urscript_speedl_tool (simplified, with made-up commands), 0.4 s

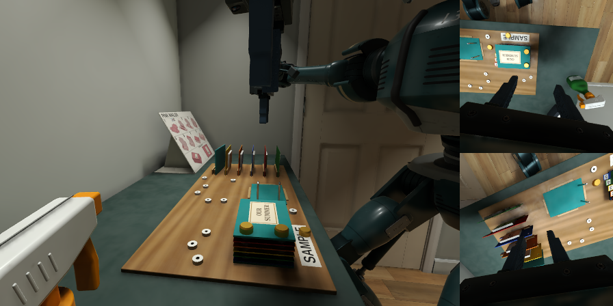R 107 33 672, 0 100 0, -28 0 -96, 39. L 42 -33 255, 0 100 0, -30 0 -95, 67. Base. Camera 887, 0 21 98, 100 0 0

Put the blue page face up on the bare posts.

right: speedl(in_tool([-0.026, -0.052, 0.036, 0.00, 0.00, 0.69]), a=5)
right: rq_move(193)
left: speedl(in_tool([-0.016, -0.127, 0.046, 0.01, -0.01, 0.73]), a=5)
left: rq_move(100)
set_base([0.000, 0.000, 0.000])
